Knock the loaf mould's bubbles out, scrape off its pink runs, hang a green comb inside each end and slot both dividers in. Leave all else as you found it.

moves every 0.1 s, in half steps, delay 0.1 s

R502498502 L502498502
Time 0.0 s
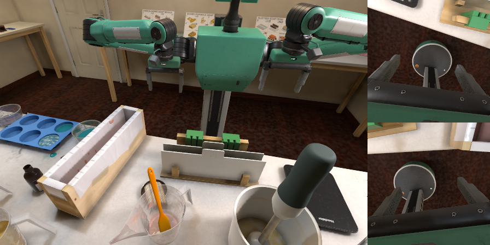C539 R484594419500600500400500507110e406553469 L582580396500600500400500507110e670538422

R502494502 L500494502
R502482502e502484498 L500482504e498484498
R500464502e502468498 L500466504e500468498
R500452504e502456498 L502452504e500458498
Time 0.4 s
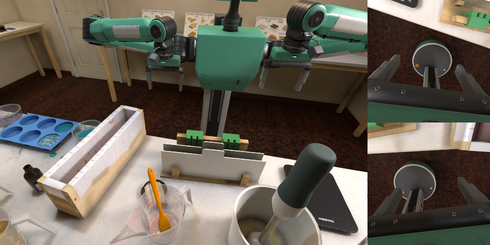C539 R484590419500600500400500507110e406550469 L582576396500600500400500507110e670535422

R502448504e502454498 L502448504e498456498
R502450502e502456496 L502450502e498458498
R502454502e502458496 L502454502e498460498
R500458502e502460498 L500458502e498460498
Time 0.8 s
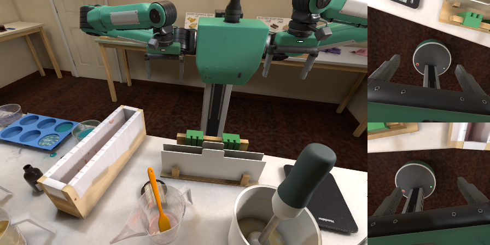C539 R484579419500600500400500507110e406540469 L583565396500600500400500508110e670525422

R500460502e502462498 L500462502e498462498
R500462504e502464496 L502464502e500466496
R502466504e500462496 L502466502e500466496
R502478502e500468498 L502476502e500470496
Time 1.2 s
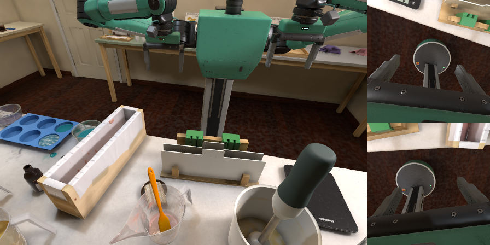C539 R484572419500600500400500507110e406534469 L582558396500600500400500508110e670519422

hold
hold
hold
hold
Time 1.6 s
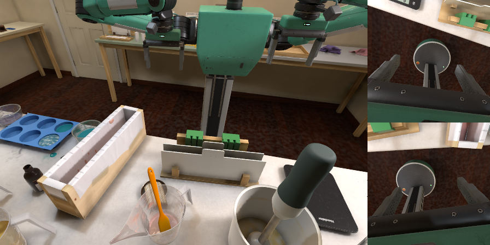C539 R484571419500600500400500507110e406530469 L583556396500600500400500507110e671515422

hold
B501498499
B506491496
B515480491
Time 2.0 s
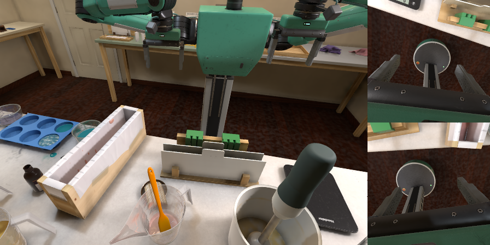C539 R483570419500600500400500508110e404530469 L581556395500600500400500508110e668515421

B523469486
B529460482
B533454479
B535451477
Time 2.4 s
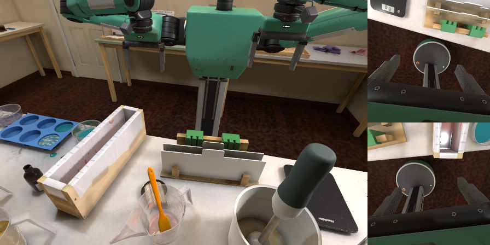C539 R463571413500600500401500512110e391530467 L561556385500600501401500512110e653515409

B535452477
B532455479
B527462483
B521471487
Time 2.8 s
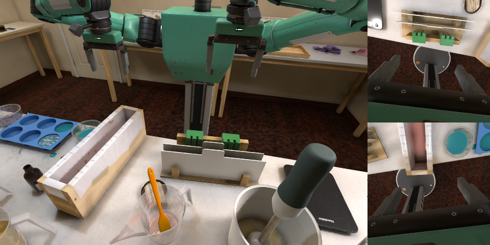C539 R434571407500600500402500518110e365530466 L530556373501600501402501519110e624515391

B514482491
hold
hold
hold
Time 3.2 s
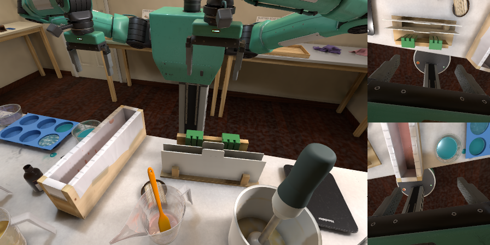C539 R426571405500600500402500520110e355529465 L521556369501600500402500521110e612515384

hold
hold
hold
hold
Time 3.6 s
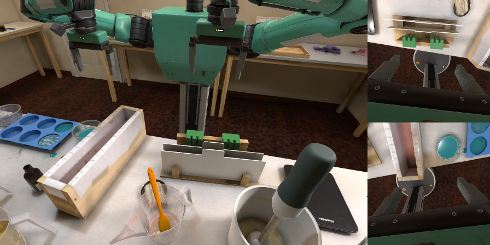C539 R426571405500600500402500520110e355530466 L521556369500600500402500521110e611515383

hold
hold
hold
E501502
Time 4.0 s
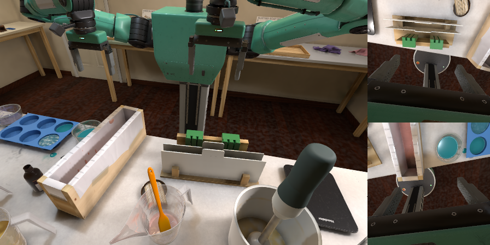C539 R426570406500600500402500520110e355530466 L521556369500600500402500521110e611515383

E506516
E513534
E516543
E513534
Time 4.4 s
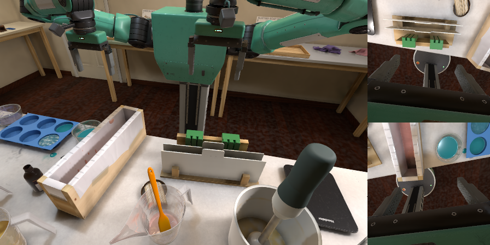C539 R426571405500600500402500520110e355530465 L521556369500600500402500521110e611515383

hold
hold
hold
hold
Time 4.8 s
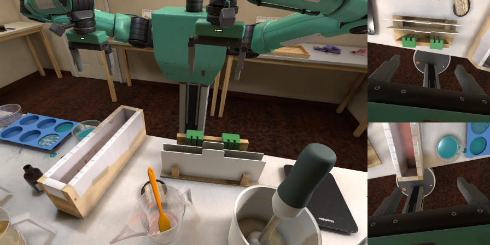C539 R426571405500600500402500520110e355530465 L521556369500600500402500521110e611515383

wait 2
R499508474500502500500 L474512511
R498518443 L441526521500502500500
R494526414500504500500 L412538528500504500500e419496470
R493532394500506500500e528496430 L392546532500504500500e401494469
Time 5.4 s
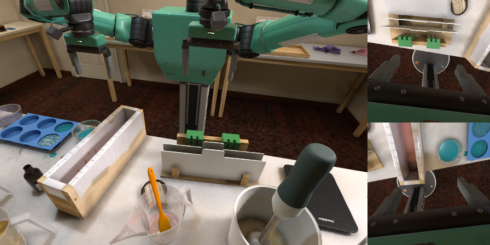C539 R426572399500600500402500521110e356530461 L515559371500600500402500521110e606515381

R495534385500506500500e535498423 L385548537500504500500e389498469
R495534385498506502500e536502420 L385548539500506502500e385506472
R495534385498506502500e540508419 L386548541498506502500e382510479
R497534385498506500500e546510420 L386550541498504502500e379514485
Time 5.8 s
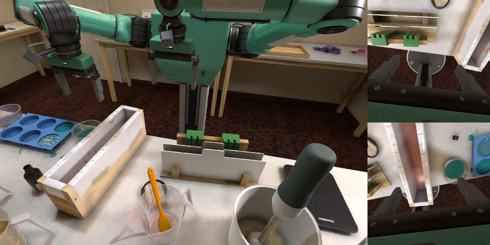C539 R424581372500600501403500526110e365530441 L487571379501600501403501526110e576514374

R497536385498506500500e550514420 L385550539500504502500e379520494
R496534387498506500500e555518421 L385550539500504502500
R497536405 L385550537498504502500
R499540429496502503500 L389548537498504502500
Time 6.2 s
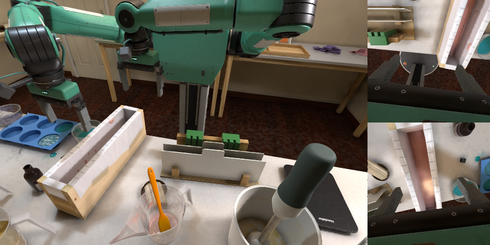C539 R423589347501600501405500530110e376534426 L462582388501600500404501529110e549518374

R501542459496502503500 L405548534500504502500
R501538484498502500500 L426550528
R502524498 L458550516498502502500
L483546507
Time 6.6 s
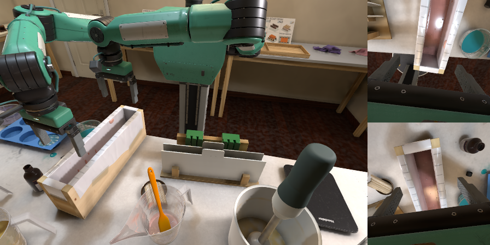C539 R422597339500600500405500531110e378537422 L443592394501600501405501531110e534524377

L500526500
hold
L502498502
hold
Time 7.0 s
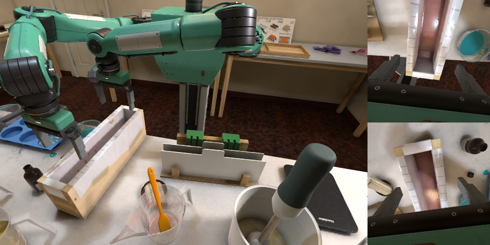C539 R423598338500600500405500531110e378538421 L441598394500600500405500531110e531528377

hold
hold
R505496503
R507494503 L507496503
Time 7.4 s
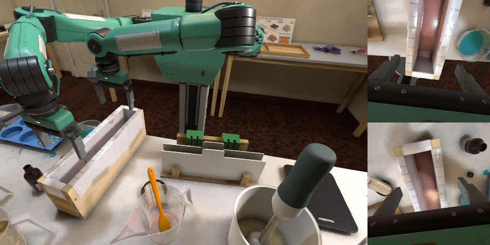C539 R422598339500600500405500531110e378538422 L441598394500600500405500531110e531528377

hold
hold
hold
R510524500 L504526501e494510499
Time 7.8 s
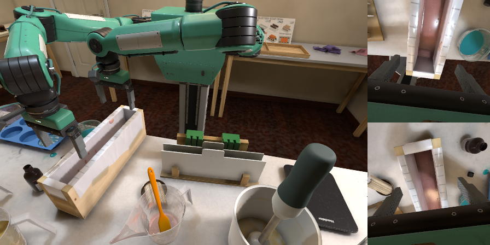C539 R423598339500600500405500531110e378538422 L441598395500600500405500531110e531528377

R516550499500498500500 L508554501
R516554499 L508558499
R510546500 L506548499500498500500
R507538503 L505540503
